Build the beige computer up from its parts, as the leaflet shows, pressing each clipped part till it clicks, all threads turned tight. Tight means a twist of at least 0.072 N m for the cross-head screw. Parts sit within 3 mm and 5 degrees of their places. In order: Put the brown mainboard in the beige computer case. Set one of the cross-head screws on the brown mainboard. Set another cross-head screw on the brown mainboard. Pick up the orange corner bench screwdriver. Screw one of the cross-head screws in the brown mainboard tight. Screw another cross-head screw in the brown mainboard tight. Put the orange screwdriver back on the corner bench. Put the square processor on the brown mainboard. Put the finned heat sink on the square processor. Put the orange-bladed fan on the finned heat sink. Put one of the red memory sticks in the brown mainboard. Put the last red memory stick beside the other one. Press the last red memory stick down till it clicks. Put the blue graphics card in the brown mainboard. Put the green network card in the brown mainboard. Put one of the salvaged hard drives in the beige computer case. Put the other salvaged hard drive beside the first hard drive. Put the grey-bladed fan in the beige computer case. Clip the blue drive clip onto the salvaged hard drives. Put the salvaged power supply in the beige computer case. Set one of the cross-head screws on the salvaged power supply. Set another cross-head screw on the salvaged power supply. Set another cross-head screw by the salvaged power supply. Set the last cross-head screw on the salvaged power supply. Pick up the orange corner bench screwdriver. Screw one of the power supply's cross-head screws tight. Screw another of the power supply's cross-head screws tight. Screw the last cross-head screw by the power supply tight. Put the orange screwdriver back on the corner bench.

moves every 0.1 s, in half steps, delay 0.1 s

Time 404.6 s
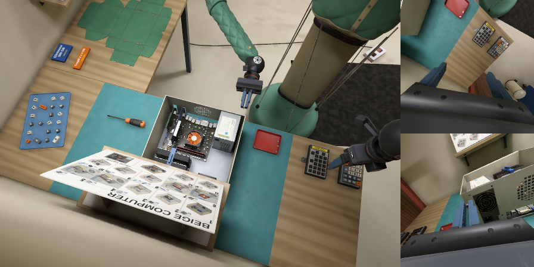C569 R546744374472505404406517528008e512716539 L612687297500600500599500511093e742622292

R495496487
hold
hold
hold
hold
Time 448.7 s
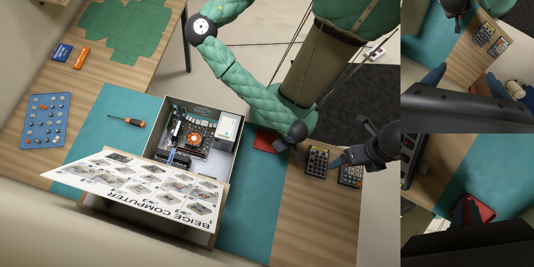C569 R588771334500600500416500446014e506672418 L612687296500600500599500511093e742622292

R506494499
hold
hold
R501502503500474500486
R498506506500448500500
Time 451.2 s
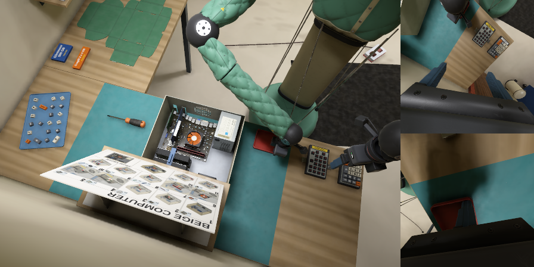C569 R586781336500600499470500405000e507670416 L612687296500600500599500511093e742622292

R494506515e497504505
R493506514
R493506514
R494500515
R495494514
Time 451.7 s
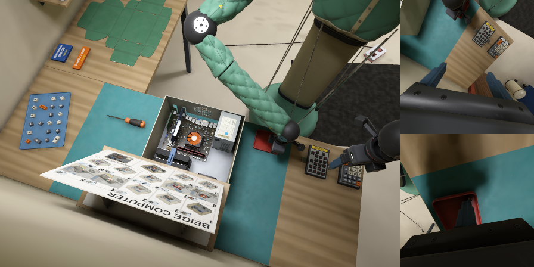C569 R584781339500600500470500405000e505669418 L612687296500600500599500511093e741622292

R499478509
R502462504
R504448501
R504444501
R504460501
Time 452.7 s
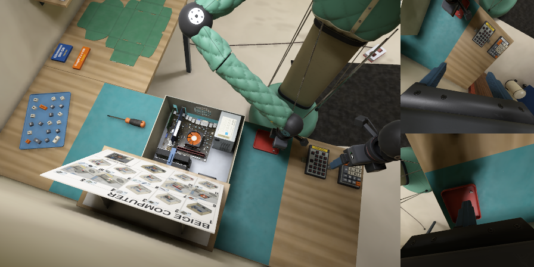C569 R583769341500600500469500405000e501662420 L612687296500600500599500511093e742622292

R504500491500572500500e506532506
R504500491499572502500e506528506
R504500491499570502500e507534507
R504500491500572500500e507534507
R503500488500572500500
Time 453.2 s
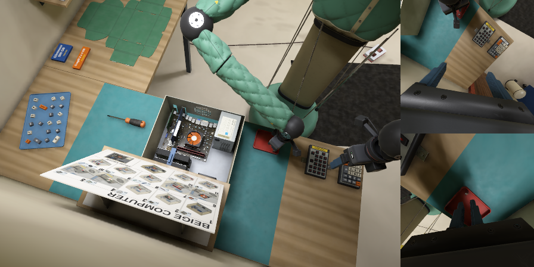C569 R583769338500600500418500443015e502668421 L612687297500600500599500511093e742622292

R505500489500570500500
R505500489500572500500
R502500489500570500500e508530506
R504502491500564500500
R504500491500556500500
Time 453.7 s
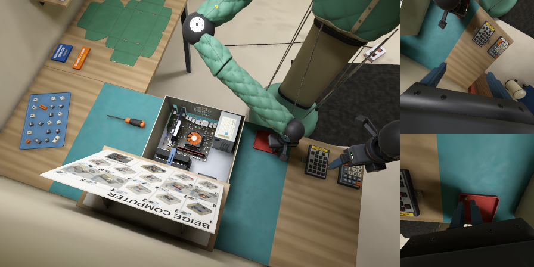C569 R583770335500600500400500504015e503676423 L612687296500600500599500511093e742622292

R505500496500540500500
R504498498499522502500
R503500499499510502500
hold
hold
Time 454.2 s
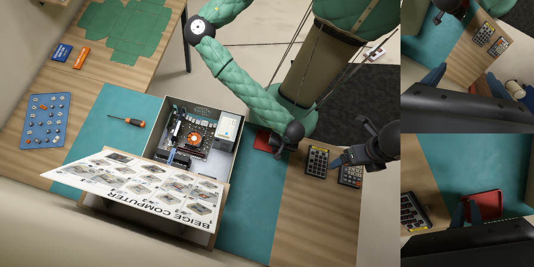C569 R584770334500600500405500530015e504679424 L612687296500600500599500511093e742622292

hold
R506520509
R509538516
R509548518e509524504
R508542513e511522502
R507534507
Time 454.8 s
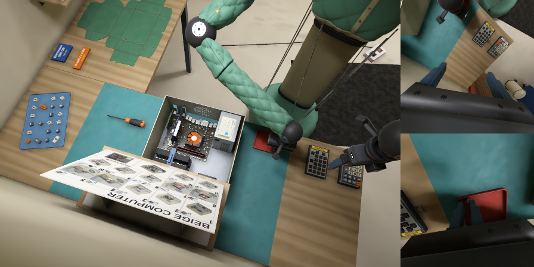C569 R585777336500600500405500530015e505682425 L612687296500600500599500511093e742622292

R505528503
R502518501
R502512501
hold
hold
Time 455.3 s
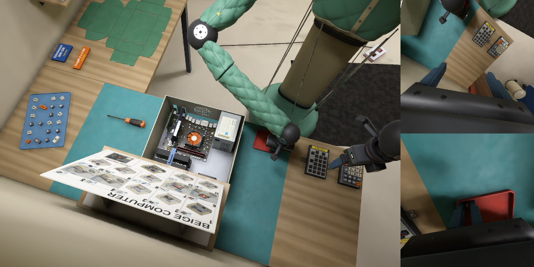C569 R585783337500600500405500530015e506686426 L612687296500600500599500511093e742622292

hold
R504500501500500500491
hold
hold
hold
hold
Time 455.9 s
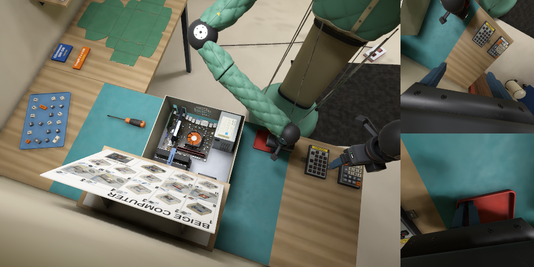C569 R585783337500600500405500530008e507686426 L612687296500600500599500511093e742622292

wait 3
R502488501
R501480503
R498488506
R499504509
R498512506
R502512501
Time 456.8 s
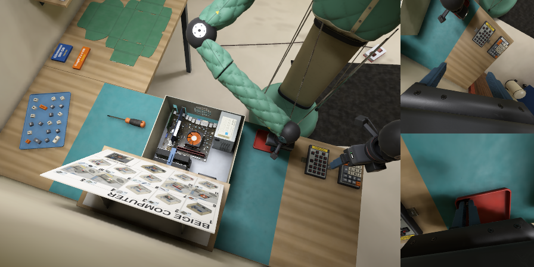C569 R584781338500600500405500530008e505685427 L612687296500600500599500511093e742622292

hold
R504502501502500501505
hold
hold
hold
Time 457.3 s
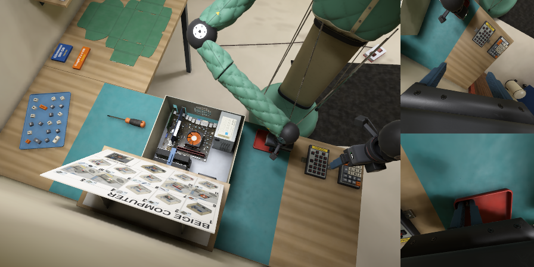C569 R584783338500600500405500530013e506686427 L612687296500600500599500511093e742622292

hold
hold
hold
R504490501
R504478501
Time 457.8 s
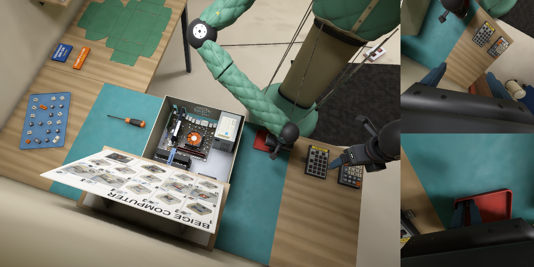C569 R584783338500600500405500530013e506686427 L612687296500600500599500511093e742622292

R503466499e492484497
R502458501e491478496
R502454501500500500500
R504456501
R504472501
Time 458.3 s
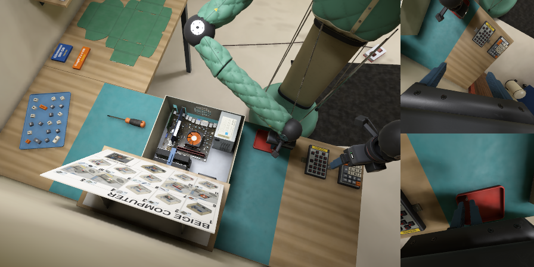C569 R584774338500600500405500530013e504681427 L612687296500600500599500511093e742622292

R504490501
hold
hold
R502496497496516502500
R500494493492530504500
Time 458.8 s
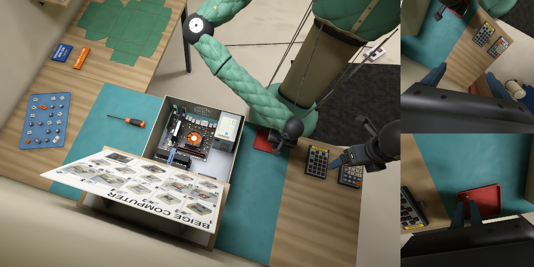C569 R584771338500600500405500531013e503680427 L612687296500600500599500511093e742622292

R498494492489534505500
R499496494491530506500
R501496496495522504500
R502498497496512502500e501500498
hold
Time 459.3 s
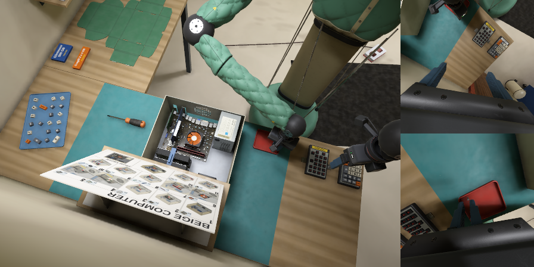C569 R583769336495600493416500554013e503683428 L612687297500600500599500511093e742622292

hold
hold
hold
R508518510
R513538516
R515548520
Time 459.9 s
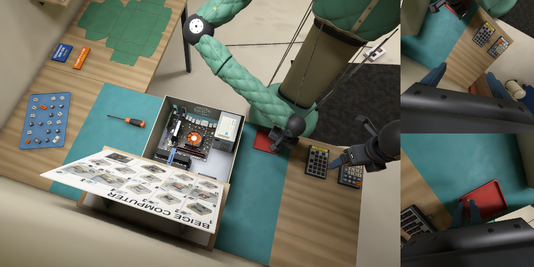C569 R583772337495600493416500555013e503682428 L612687296500600500599500511093e742622292

R513542516
R509536508
R505530503
R504520501
R504510501
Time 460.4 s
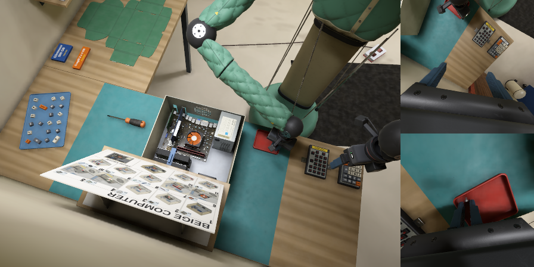C569 R585782339495600493416500555013e505689430 L612687296500600500599500511093e742622292

R504504501
hold
R502500501
hold
hold
hold
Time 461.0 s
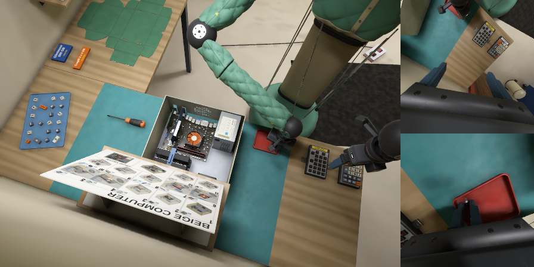C569 R585783339495600493416500555013e506690430 L612687296500600500599500511093e742622292

R504500501500500500487
hold
hold
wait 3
R495474511499498502500e487484505
R485452526492494504500e470470523
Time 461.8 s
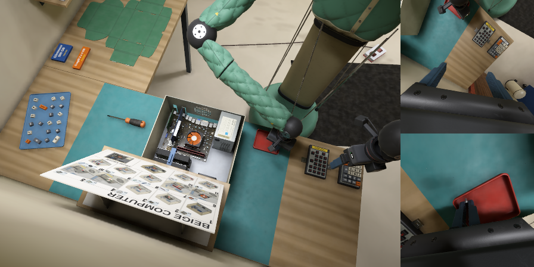C569 R585782340495600493416500555008e506690430 L612687296500600500599500511093e742622292

R463458555482488509500e447468563
R443480584475480512500e436476602
R433490599471478514500e433480624
R433490599469478513500e439480633
R429496597469478513500e446478640
